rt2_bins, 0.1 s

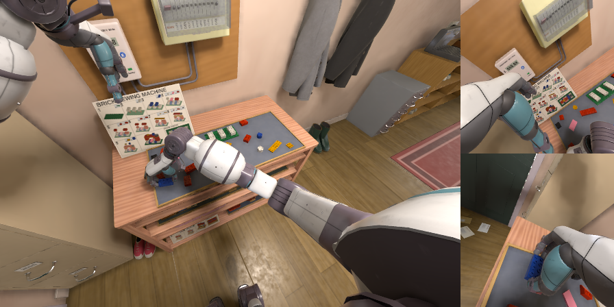R 600 134 831, 0 1 -100, 15 99 1, 57, tips 22 20 153, 34 97 154, 9 97 154. L 688 129 1250, 0 0 -100, -100 0 0, 119, tips 22 14 152, 30 -130 154, 6 -130 154. Camera 150 -24 1497, 59 -21 -78, -33 -94 0

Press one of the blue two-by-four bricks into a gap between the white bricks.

0 138 115 131 129 129 113 165 128 128 128 128 128 128 128 128 128 128 128 128 128 128 128 0 128 128 128 128 128 128 128 128 128
